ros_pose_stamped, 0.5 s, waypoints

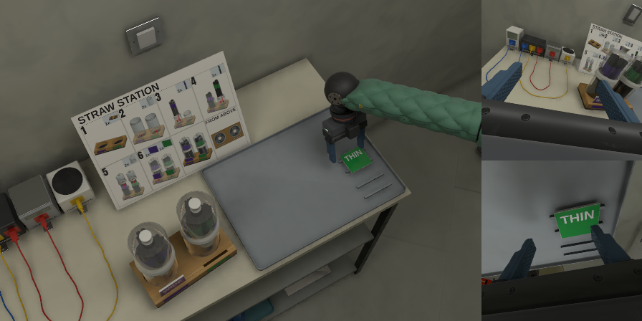R 832 -433 63, -35 5 -93, -12 -99 -1, 82. L 657 418 245, 97 -19 -12, -18 -98 8, 110. Base. Camera 379 234 1407, 39 -27 -88, -59 -81 -2
right_pose: {position: {x: 0.8322, y: -0.4330, z: 0.0632}, orientation: {x: -0.982, y: 0.057, z: 0.181, w: 0.017}}
right_gripper: {position: 0.0817}
left_pose: {position: {x: 0.6567, y: 0.4181, z: 0.2445}, orientation: {x: 0.748, y: -0.042, z: 0.655, w: 0.093}}
left_gripper: {position: 0.1100}
base: {forward: 0.0000, left: 0.0000, turn_left: 0.000}

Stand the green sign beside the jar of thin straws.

right_pose: {position: {x: 0.8358, y: -0.4601, z: 0.0632}, orientation: {x: -0.974, y: 0.060, z: 0.218, w: 0.012}}
left_pose: {position: {x: 0.6562, y: 0.4185, z: 0.2446}, orientation: {x: 0.748, y: -0.042, z: 0.656, w: 0.092}}
base: {forward: -0.0001, left: 0.0002, turn_left: 0.000}
